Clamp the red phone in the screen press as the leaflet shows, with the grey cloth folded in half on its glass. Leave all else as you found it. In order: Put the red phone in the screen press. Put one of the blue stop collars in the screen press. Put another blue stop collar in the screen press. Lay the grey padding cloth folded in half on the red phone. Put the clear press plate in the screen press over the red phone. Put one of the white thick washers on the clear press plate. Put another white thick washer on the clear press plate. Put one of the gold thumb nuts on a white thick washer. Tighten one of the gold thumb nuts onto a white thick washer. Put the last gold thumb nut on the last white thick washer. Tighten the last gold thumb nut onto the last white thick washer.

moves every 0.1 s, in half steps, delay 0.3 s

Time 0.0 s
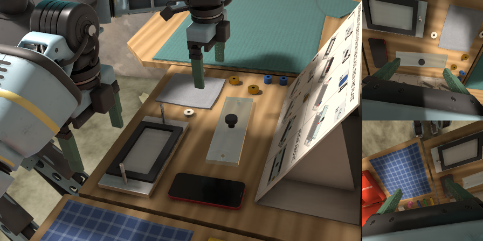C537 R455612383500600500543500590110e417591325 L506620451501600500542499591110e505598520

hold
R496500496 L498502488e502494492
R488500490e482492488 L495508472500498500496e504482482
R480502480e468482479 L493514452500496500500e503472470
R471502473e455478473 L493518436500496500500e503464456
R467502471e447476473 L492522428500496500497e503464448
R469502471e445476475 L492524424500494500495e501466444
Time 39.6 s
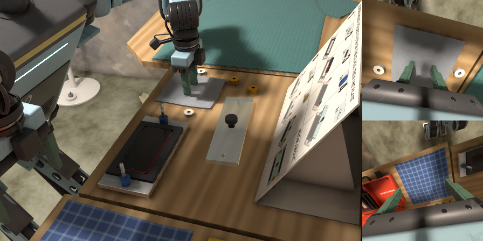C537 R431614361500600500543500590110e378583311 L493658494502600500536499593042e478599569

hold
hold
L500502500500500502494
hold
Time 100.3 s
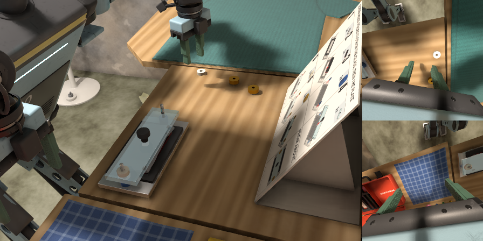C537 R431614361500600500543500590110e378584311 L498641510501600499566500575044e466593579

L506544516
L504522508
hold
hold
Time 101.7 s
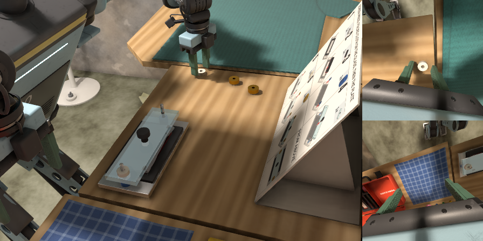C537 R431614361500600500543500590110e378584311 L501657517501600500564499577044e460594582

L500500500
hold
L500500500500500500495
hold
L500500500500500500495
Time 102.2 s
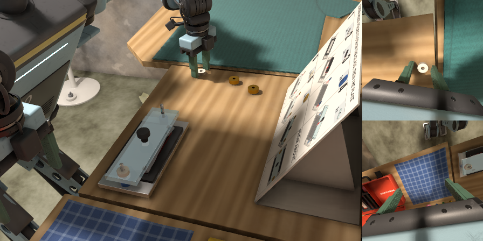C537 R431614361500600500543500590110e378584311 L501658517502600500564499577044e460594582

hold
L500500500500500500495
hold
L500500500500500500495
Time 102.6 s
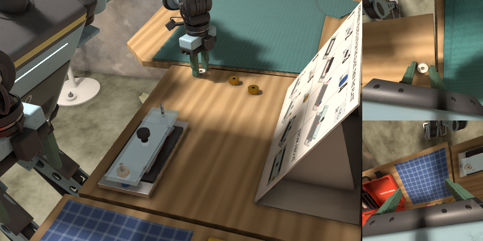C537 R431614361500600500543500590110e378584311 L501658517502600500564499577034e460594582

hold
L500500500500500500495
hold
hold
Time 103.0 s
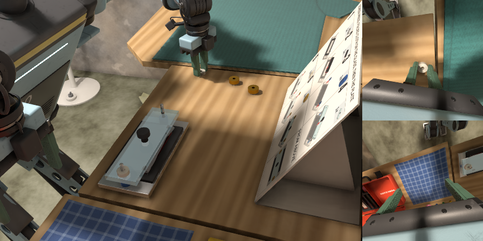C537 R431614361500600500543500590110e378584311 L501658517502600500564499577023e460594582

hold
L500482498
L500462492
L496446480500504500500
L489442468502508500500
L481448454502514500500
L477456443500518502500
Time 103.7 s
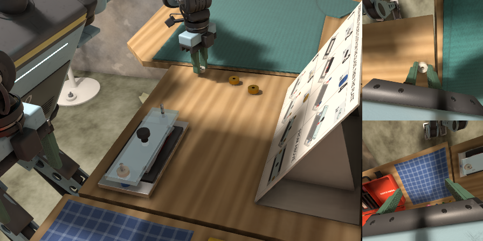C537 R431614361500600500543500590110e378584311 L501655517502600500564499577023e460594582

L473460435500518502500
L472460433500520500500
Re500500502 L470466431500522500500e561486453
L468476429500522500500e563480445
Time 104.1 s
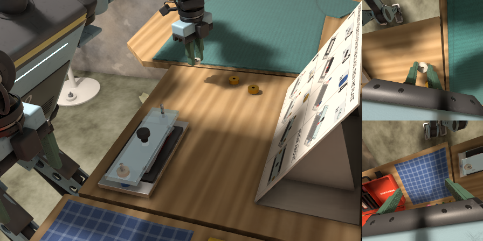C537 R431614361500600500543500590110e378584311 L497643507501600500571499570023e468594577

Re498498500 L468488427500524500500
L466498425500528502500
L468500423498528502500
L470500425498528500500
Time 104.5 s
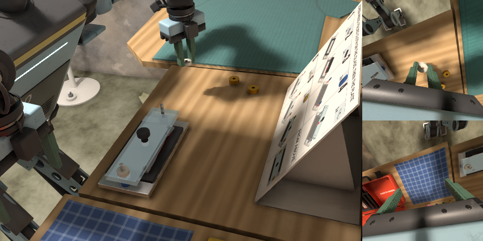C537 R431614361500600500543500590110e379584311 L491636492502600500581498558023e481592567

L472500425498528500500
L472500425500528500500
L470504427500526500500
L470510433500522500500
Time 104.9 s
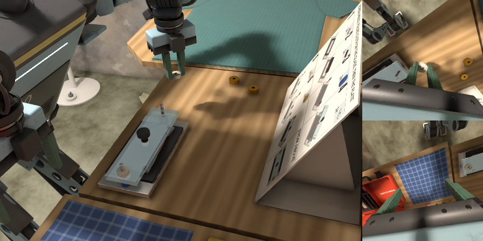C537 R431614361500600500543500590110e378583311 L485635475501600500592499540023e494591550

L477516449500516500500e521500440
L485518466498510500500
L494510484
L498504496
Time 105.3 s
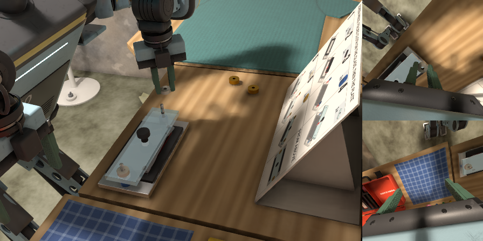C537 R431614361500600500543500590110e378583311 L478636459501600500598499522023e503592531

hold
hold
hold
L500502502
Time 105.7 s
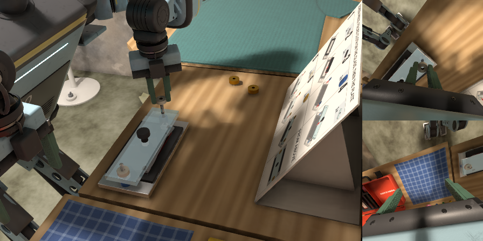C537 R431614361500600500543500590110e378584311 L476639455501600499599499517023e504592526

L498506502
L498510500
L500512500
L500510500
L500510502
L500510500
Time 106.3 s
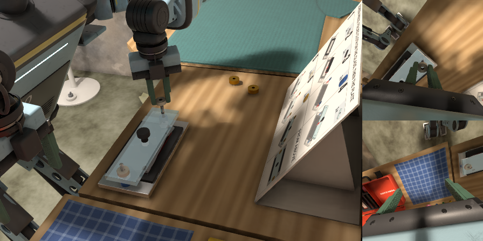C537 R431614361500600500543500590110e378584311 L476641455501600499598499517023e504593526

hold
L500502500
hold
hold
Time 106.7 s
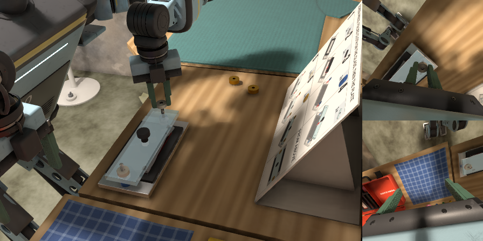C537 R431614361500600500543500590110e378584311 L476642455501600499598499517023e504594526

L500504500
L500508500
L500510500
L500512500
L500514500
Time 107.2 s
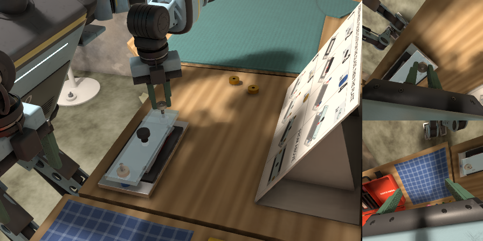C537 R431614361500600500543500590110e378584311 L476644455501600499598499517023e504595526

L500514500
L500512500
L500508500
hold
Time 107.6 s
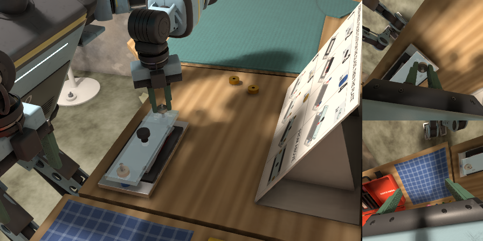C537 R431614361500600500543500590110e378584311 L476646455501600499598499517023e504597526

hold
L498508500502500502518
hold
hold
hold
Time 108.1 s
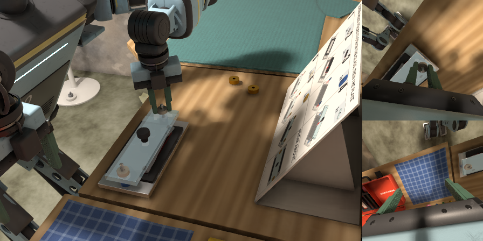C537 R431614361500600500543500590110e378584311 L476647455501600499598499517028e504597526

hold
hold
L500480500500492500500
L502460502500482500500
L504448504500472500500
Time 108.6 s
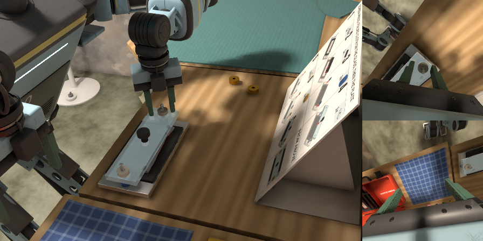C537 R431614361500600500543500590110e378584311 L476647455501600500598499517041e504597526

L508446506500466500504
L516466514500464500500e495476522
L522490521500462500500e491488534
L527500525500462500500
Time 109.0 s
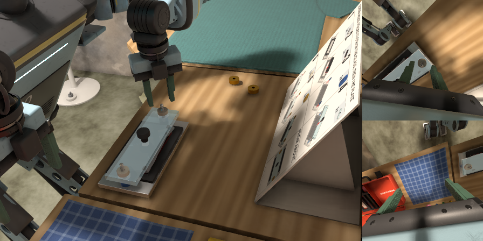C537 R431614361500600500543500590110e378584311 L476639456501600500595499532041e504594526

L527500525500462500500
L529498525500462500500
L529498525500462500500
L527500527500462500500
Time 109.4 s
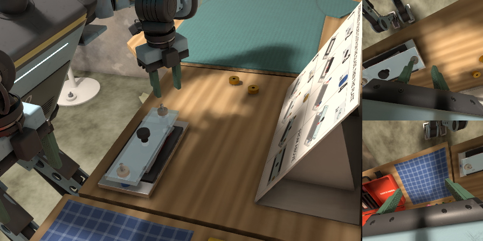C537 R431614361500600500543500590110e378584311 L481636461501600500582499558045e502591532

L525500527500462500500
L527500525500462498500
L527500523500464498500
L527498523500464500500e487496524
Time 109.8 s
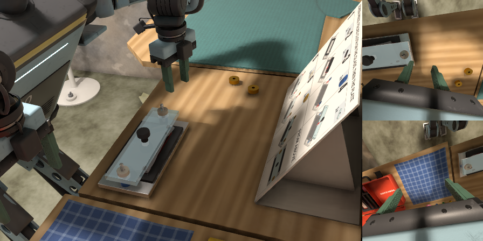C537 R431614361500600500543500590110e378584311 L487636467501600500559500581045e499591542

Re500498500 L529498525500462500505e485492528
L529498525500462500500
L527498525500462500500
L527500525500462500497
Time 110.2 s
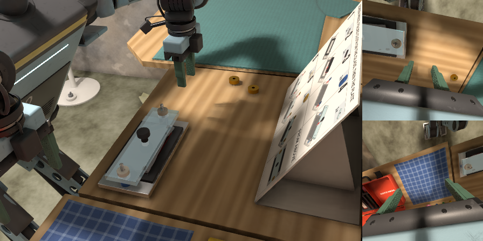C537 R431614361500600500543500590110e378584311 L492636472501600500537499593045e496591547

L527500525500462500500
L527504525500462500500
L527506523500464500500
L526506521500464500500
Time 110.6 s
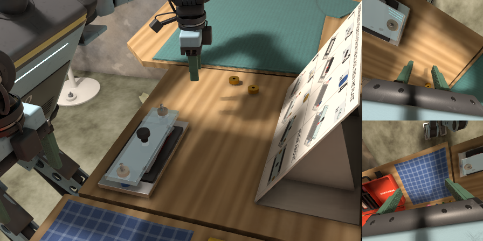C537 R431614361500600500543500590110e378583311 L498635478501600500509500600047e493591552

L526508521500462500500
L524508521500462500500
L524510521500462500500
L524510521500462500500
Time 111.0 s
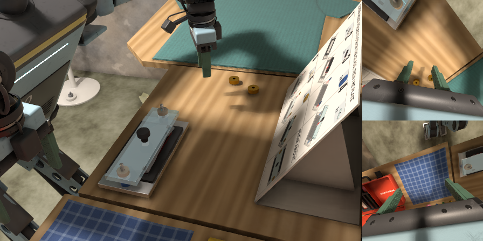C537 R431614361500600500543500590110e378583311 L503636483501600500481500598047e490592556

L524510521502462500500
L525508523502462498500e490496512
L524508521500464498500
L524510521498464500500
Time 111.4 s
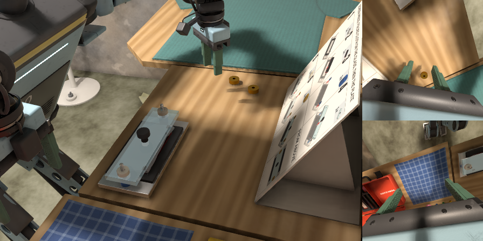C537 R431614361500600500543500590110e378583311 L509639488500600501451499587047e487593560

L525512523500462500500
L525510523500462500500
L525510523500462500500
L525510523500462500500
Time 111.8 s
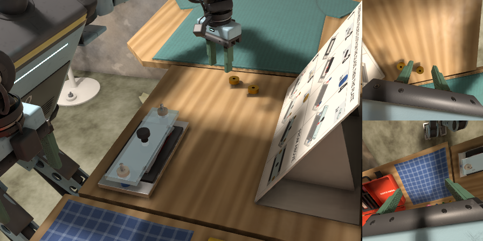C537 R431614361500600500543500590110e378583311 L514641492500600501431500573047e486593562

L525514523500464500500
L520528520500464500500
L516544514500464500500
L510542510500472498500
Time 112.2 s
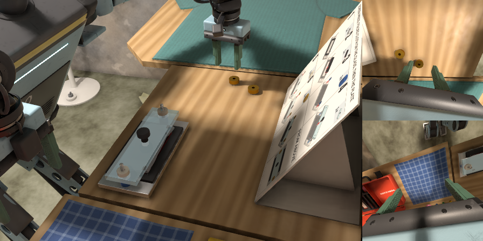C537 R431614361500600500543500590110e378583311 L519643497500600501413499550047e484594564

L506532506500480500500
L504516502500490500500
hold
hold
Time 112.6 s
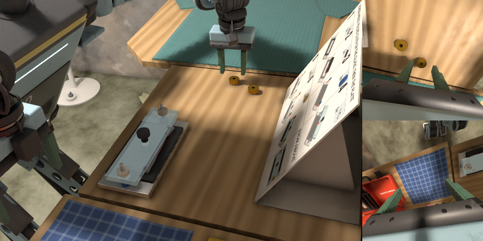C537 R431614361500600500543500590110e378583311 L522651499500600501404500528047e483596565

hold
L498506500500494500500
L498512500500488500500
L500518500500484500500
L500522500500480500500
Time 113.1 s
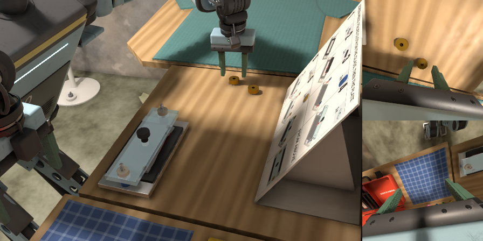C537 R431614361500600500543500590110e378583311 L522653499500600501403499524047e483597565

L500518500500482500500
L500512500500488500500
L500506500
hold
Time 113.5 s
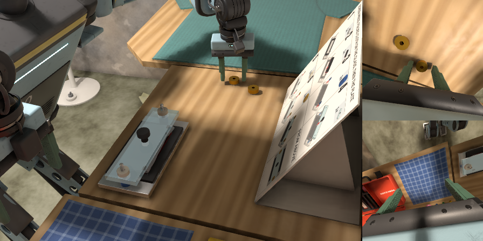C537 R431614361500600500543500590110e378583311 L522657499499600501401499511047e483598565

hold
L500500500500500500495
hold
hold
L500500500500500500495
